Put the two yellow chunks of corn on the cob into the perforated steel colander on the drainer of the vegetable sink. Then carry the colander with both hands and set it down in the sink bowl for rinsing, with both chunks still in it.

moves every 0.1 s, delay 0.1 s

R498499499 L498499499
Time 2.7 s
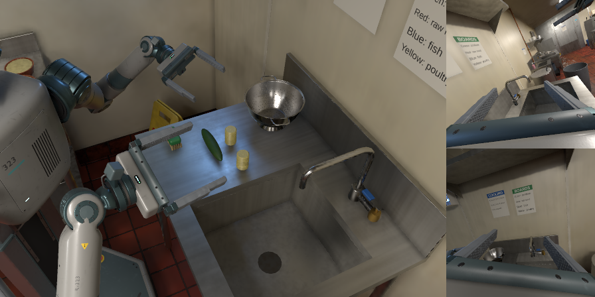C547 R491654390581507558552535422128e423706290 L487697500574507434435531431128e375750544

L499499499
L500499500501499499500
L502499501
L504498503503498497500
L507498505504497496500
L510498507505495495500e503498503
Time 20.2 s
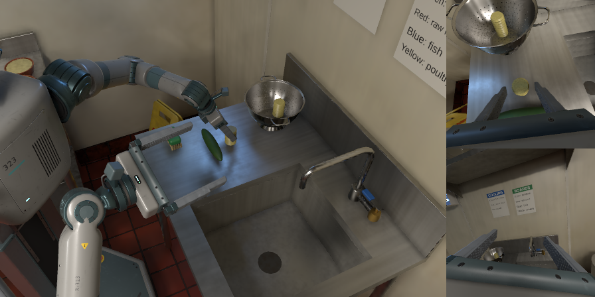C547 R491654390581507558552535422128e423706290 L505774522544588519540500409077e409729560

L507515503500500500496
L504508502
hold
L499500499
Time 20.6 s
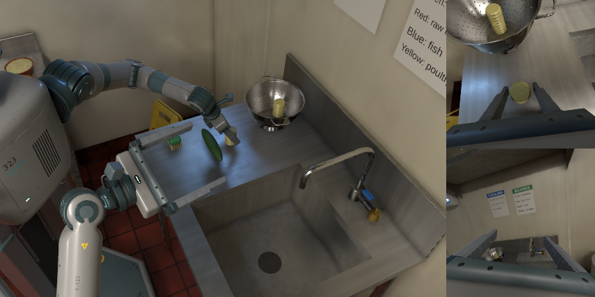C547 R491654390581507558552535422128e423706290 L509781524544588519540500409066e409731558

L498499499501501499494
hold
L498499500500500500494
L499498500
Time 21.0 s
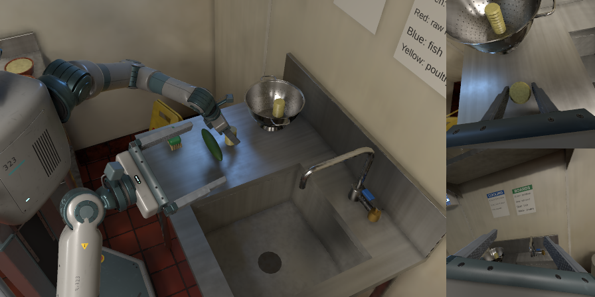C547 R491654390581507558552535422128e423706290 L509781523544587520540500408060e409731558

L499498500500500500494
hold
L499499499500500500494
hold
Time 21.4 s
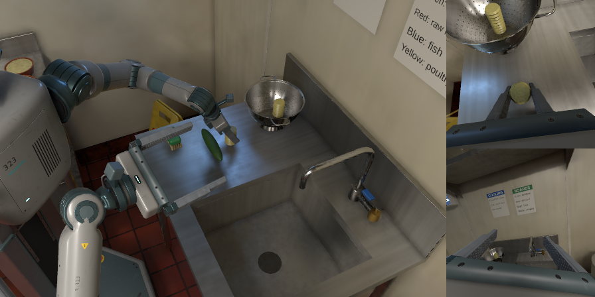C547 R491654390581507558552535422128e423706290 L509781524544588519540500408048e409731558

L499499499500500500494
hold
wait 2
L499487500
L499474500
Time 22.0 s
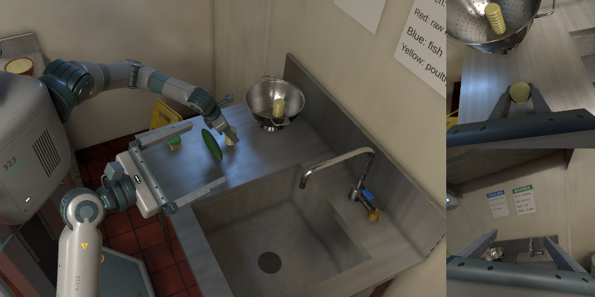C547 R491654390581507558552535422128e423706290 L509781523544588519540500408044e409731558

L500456501
L501445501500499500500
L503438502500498500500
L506438505e524469509
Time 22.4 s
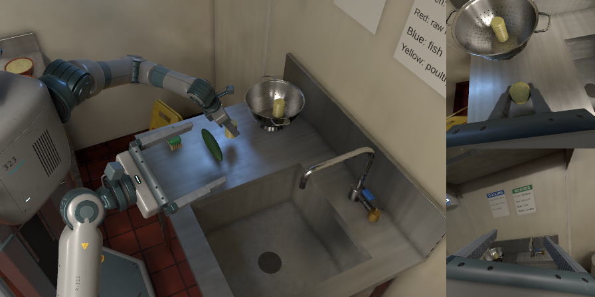C547 R491654390581507558552535422128e423706290 L509769524544588519540500408044e412726560

L514443511500498500500e525467509
L523450519500498500500
L534463527
L542475532500498499500
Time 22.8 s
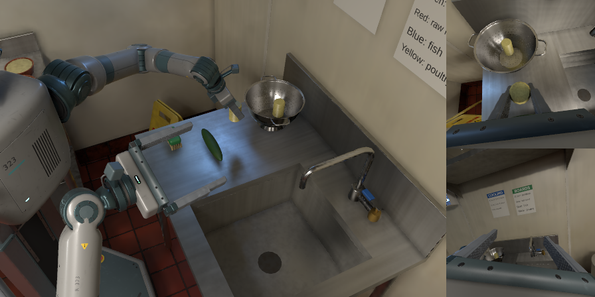C547 R491654390581507558552535422128e423706290 L515748528543588520542500409044e422713564

L546488535
L548497536501499499500
L548501537501499499500
L546503536
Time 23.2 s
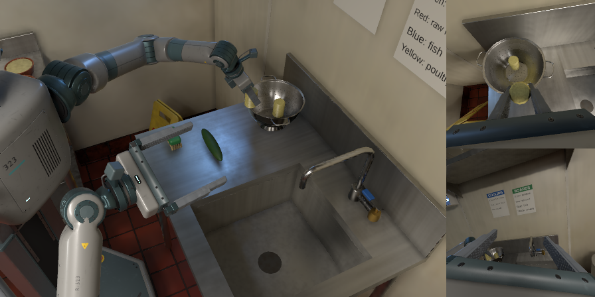C547 R491654390581507558552535422128e423706290 L529744539543588521544500410044e428707564

L539502531500499499500
L530502524
L518501514501499499500
hold
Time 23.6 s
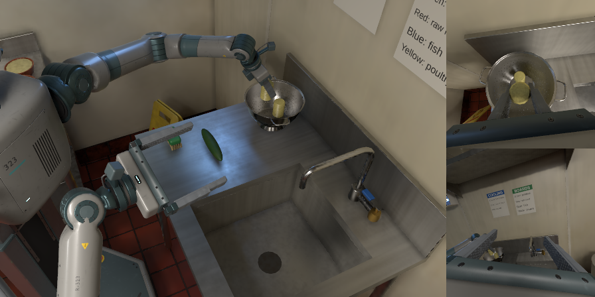C547 R491654390581507558552535422128e423706290 L544745550542588521545500411044e436704561

L500499500501500499500
L498498499
hold
L498501500
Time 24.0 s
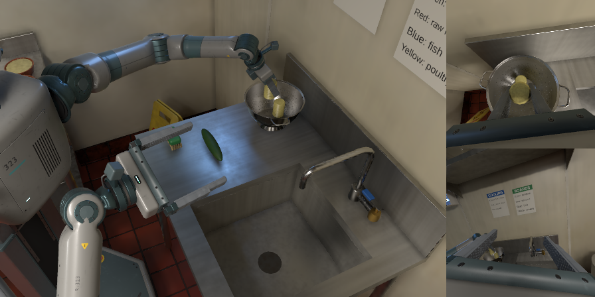C547 R491654390581507558552535422128e423706290 L546746552543588522545500411044e437704561

L498514500
L498529499
L498546499500501500500
L498555500e493530491
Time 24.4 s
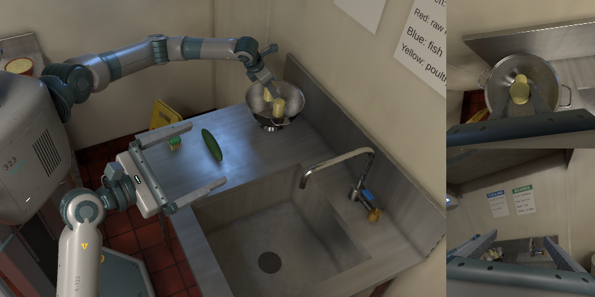C547 R491654390581507558552535422128e423706290 L546750552543588522545500411044e436706560

L497556500
L497549499
L498535499500500499500
L498523499500500499518
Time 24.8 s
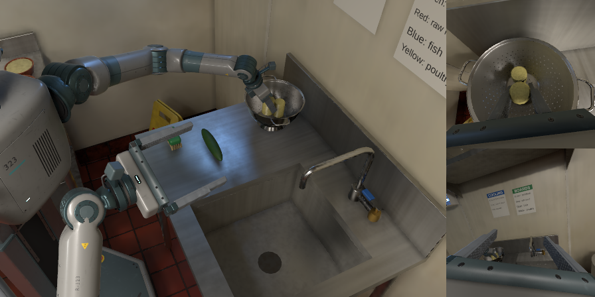C547 R491654390581507558552535422128e423706290 L546769552543588522544500410044e434715558

L498511500
hold
hold
hold
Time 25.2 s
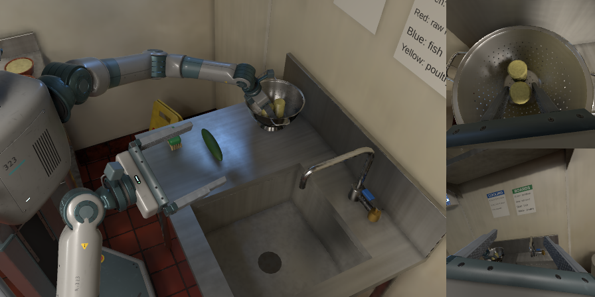C547 R491654390581507558552535422128e423706290 L546776552543587521544500410062e433718557

L499498499
L499498499
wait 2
L499486500
L499472501500501500494
L498456504500503501500
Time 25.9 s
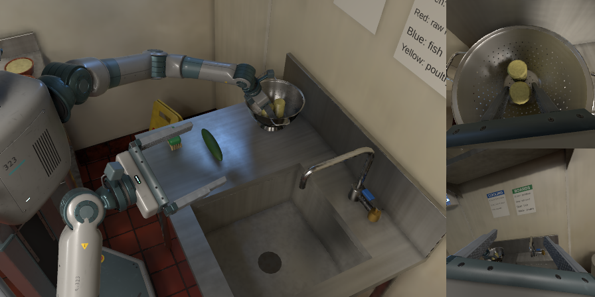C547 R491654390581507558552535422128e423706290 L546775552543588521544500410062e433718557

L497449508501506503494
L496444516501510504500
L495444526502512505494e502462513
L493456542502513505500e498465513
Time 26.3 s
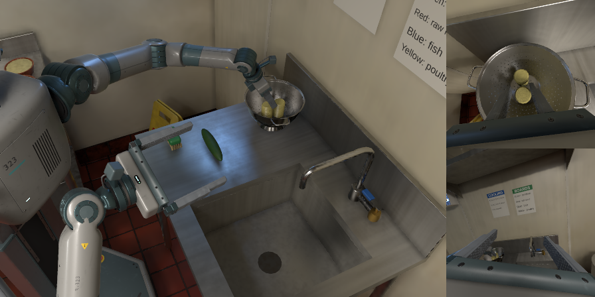C547 R491654390581507558552535422128e423706290 L546759555543588520539502408050e434708561

L491471554502514506494e495470511
L490487562502513505500e497479508
L490496563502512505494
L491504555502510504500
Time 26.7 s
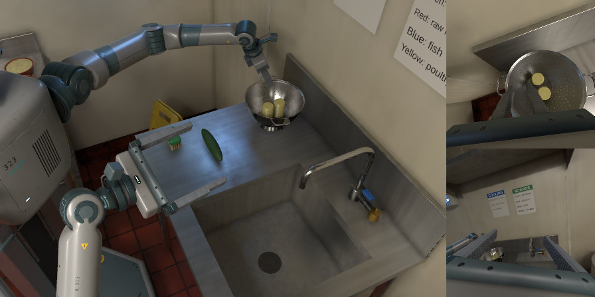C547 R491654390581507558552535422128e423706290 L544748572539591515523506403038e432696565

L493505543502509503494
L495504525
L496501511501503501494
hold
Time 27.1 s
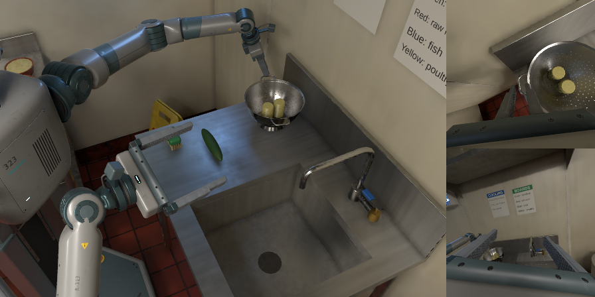C547 R491654390581507558552535422128e423706290 L542750588537592511512508401026e433694566

hold
hold
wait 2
L500506500500499500500
L502513500
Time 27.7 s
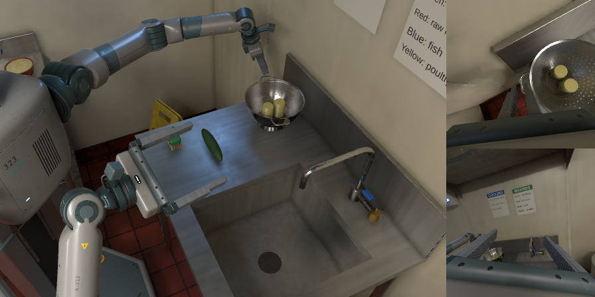C547 R491654390581507558552535422128e423706290 L541750589536592512511508401020e433694566

L503518501
L504517501
L504515502
L504515501
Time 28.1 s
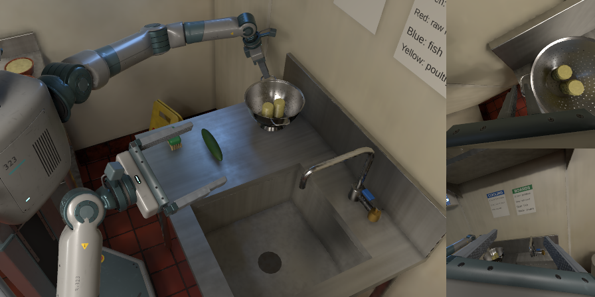C547 R491654390581507558552535422128e423706290 L543756590536593512511508401020e435697564

L504513501
L504511501
L502508500
hold
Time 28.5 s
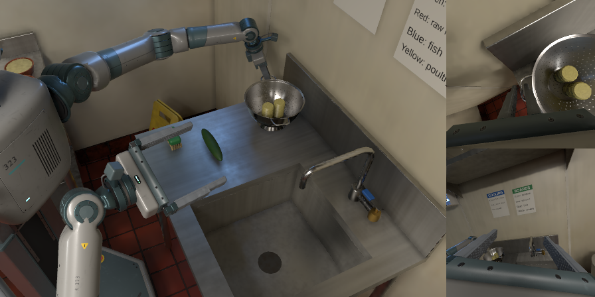C547 R491654390581507558552535422128e423706290 L545761590536593512511508401020e438700561

hold
L497498500500500499480
hold
hold
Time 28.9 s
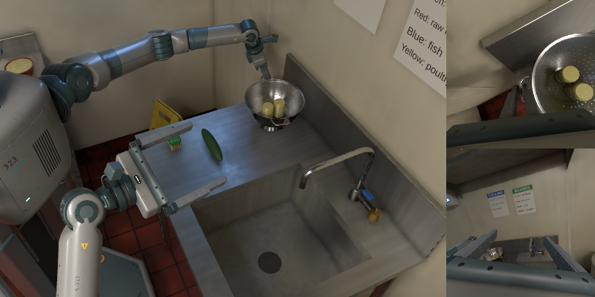C547 R491654390581507558552535422128e423706290 L546762590536592512512508401006e438701561

hold
L498498499
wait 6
R502510508499501503494 L496498494
R506523517499502506483 L495498489500501500500
R511538529498503510500 L494498483500502500500
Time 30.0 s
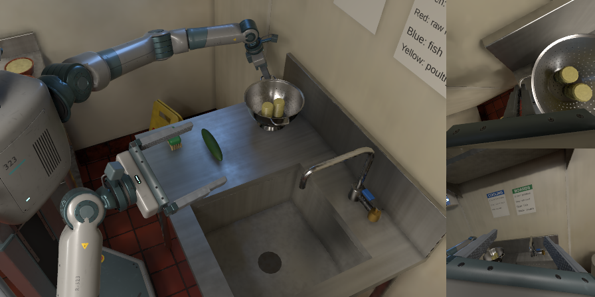C547 R491654390581508558552535422122e424706290 L545762590537592512512508401006e438701561

R514547535497503513489e523514538 L493498479500503500500
R516553539497503515500 L492498474500503500500
R516555540497504515489 L491498471500503500500e491502504
R515555540497504515500 L490498468500503500500e491504503
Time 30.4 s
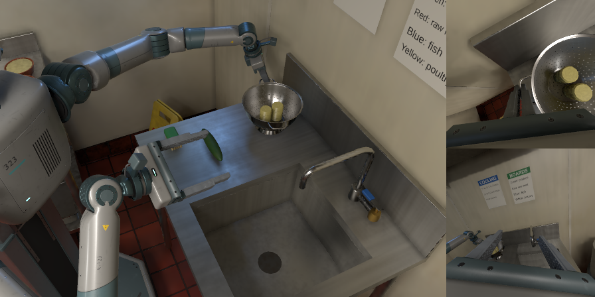C547 R496669402581521555544539419100e431710301 L544762584537592511510508401006e434700563

R515554540496504515490 L489498465500504500500
R515554540496504515500 L489498463500505500500
R515554540496504515489 L488498461499505500500
R514554539497504515500e513512546 L488498461499504500500
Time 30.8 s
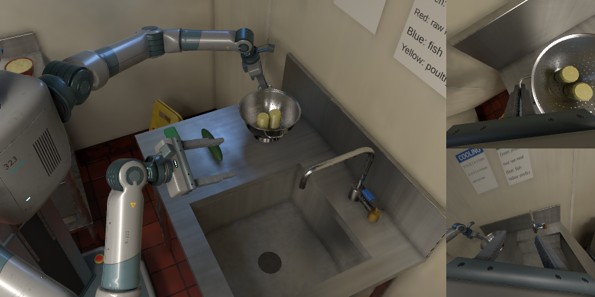C547 R502689416578538549533543416079e437714316 L541762572538592511506509401006e430700565

R514554539497504515489e511512547 L488498460499504501500
R514554540497504515500e509512548 L489498460500504501500
R515554540496504515491e509507548 L488498461500504500500
R514554540496504514500e507507548 L488499462500504500500
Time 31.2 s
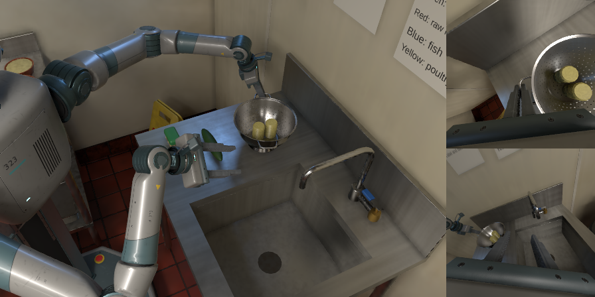C547 R508708431572554544521544413057e441718332 L538762559538592509502508400006e428701566

R514553540497503513491e505506547 L489498463499504500500
R515553539497503512500e503506547 L490498466500504500500
R516553538498503513488 L491498468500504500500
R517554535497504514500 L491498471499503500500
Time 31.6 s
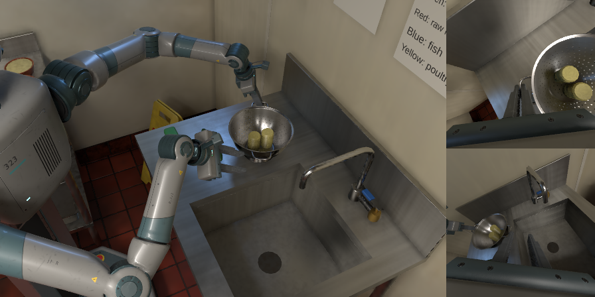C547 R514728445563567539509543410039e443720348 L535762546538592507498509400006e428702566

R518553532497504515492 L492498474499503500500
R517547525497504514500 L493498478
R514537517498503511500 L494498482
R508521508499502507500 L495498489500501500500
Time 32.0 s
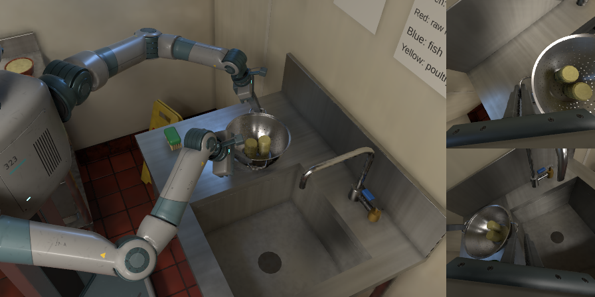C547 R520747457552579533498540408019e444720365 L533762537538592506494508401006e428703565

R504508502
L498498497500501500500
R499498499 L498498499
hold
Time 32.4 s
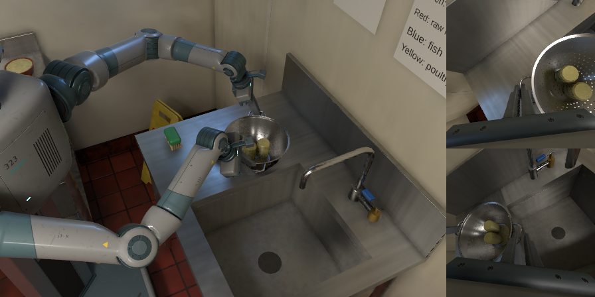C547 R523753459547582531494538408019e444718370 L532762534538592505494508401006e428703565

hold
hold
R498498499
R497497499 L498498501
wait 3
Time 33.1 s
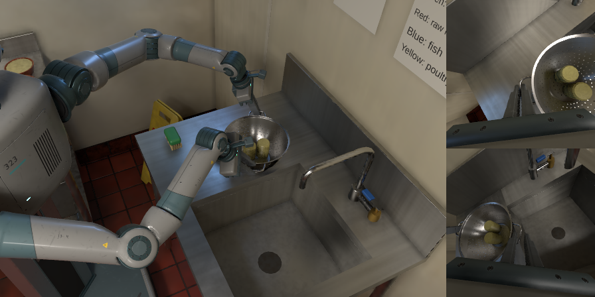C547 R523752459548582531494538408019e444718370 L532762535538592505493508401006e428703565

hold
R500507502
R502514506e499500509
R504520508e502494509
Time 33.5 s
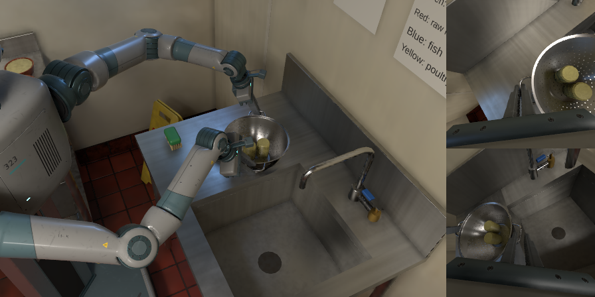C547 R523753460548582531494539408019e444718370 L532762535538592505493508401006e428703565

R507519507e505488507
R508517505e507484506
R508514504500500500500e506485507
R505508503e504489507
